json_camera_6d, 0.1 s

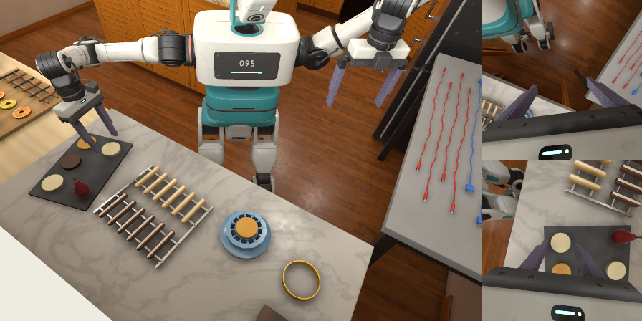R -435 -65 906, 17 70 70, -42 69 -59, 70. L 312 -164 775, -5 63 77, 100 -1 7, 128. Base. Camera 1618, 5 -63 -77
{"right": {"position": [-0.435, -0.065, 0.906], "rotation": [0.893, 0.186, -0.411, -0.416, 0.692, -0.590], "gripper": 0.070}, "left": {"position": [0.312, -0.164, 0.775], "rotation": [-0.053, -0.775, 0.629, 0.997, -0.011, 0.070], "gripper": 0.128}, "base": [0.000, 0.000, 0.000]}

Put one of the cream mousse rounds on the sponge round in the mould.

{"right": {"position": [-0.434, -0.062, 0.909], "rotation": [0.893, 0.187, -0.410, -0.416, 0.692, -0.590], "gripper": 0.070}, "left": {"position": [0.312, -0.164, 0.775], "rotation": [-0.053, -0.775, 0.629, 0.997, -0.011, 0.070], "gripper": 0.128}, "base": [0.000, 0.000, 0.000]}
